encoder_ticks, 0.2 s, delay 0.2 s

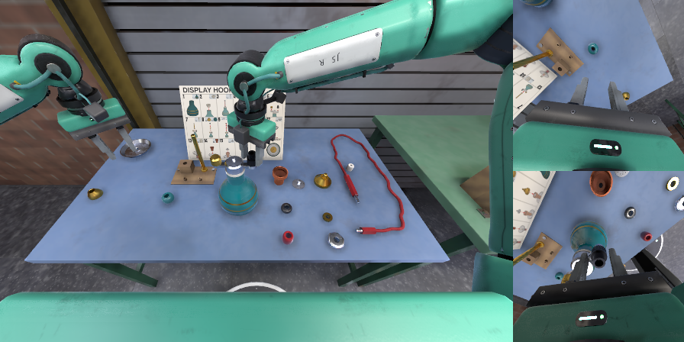R joints 124 15 -111 106 -60 72 118, 478 14 214, 0 0 -100, -61 -79 0, 40. L joints 101 69 -82 116 -78 105 -91, 480 362 237, 0 0 -100, -64 77 0, 40. Torso joints 473. Base. Head 0 48. Camera 133 2 542, 67 0 -75, 0 -100 0
3464,2216,782,3256,1370,2865,3390,40,3203,2836,1116,3369,1163,3239,1010,40,473,0,0,2048,2048,2594

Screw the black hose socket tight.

3398,2237,858,3256,1310,2931,2865,40,3203,2836,1117,3369,1163,3240,1009,40,472,0,0,2048,2048,2594
